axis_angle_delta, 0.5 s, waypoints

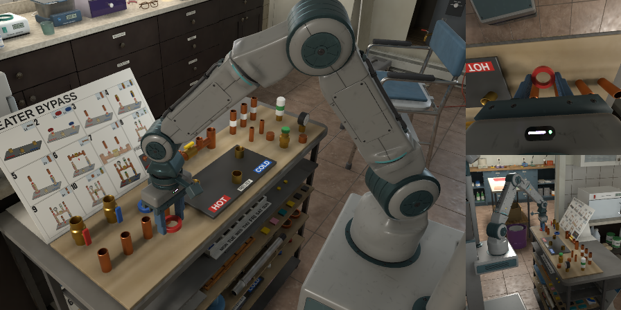R 490 226 59, 0 0 -100, 10 99 0, 47. Base. Camera 55 705 696, 41 -71 -58, -86 -51 2

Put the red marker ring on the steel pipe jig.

position: 2.2 -7.6 3.8; rotation: -0.33 0.94 -0.07 0.2; gripper: 3.7
base: 0.0 0.0 0.0
